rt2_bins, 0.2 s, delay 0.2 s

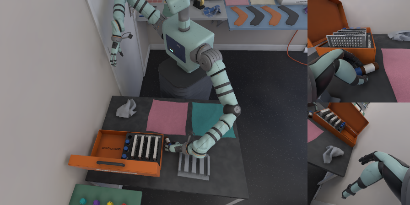R 430 -176 274, 0 0 -100, 86 50 0, 81, tips 13 -10 103, 18 89 104, 3 90 105. L 454 386 18, -11 -67 -73, -97 24 -7, 30, tips 12 -18 104, 18 -60 105, 3 -61 105. Base. Camera 709 720 1010, -29 -52 -80, -82 57 -8

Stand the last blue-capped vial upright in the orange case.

0 128 128 128 128 128 128 0 128 128 128 128 128 128 128 128 128 128 128 128 128 128 128 191 128 128 128 128 129 128 128 128 128 128 128 128
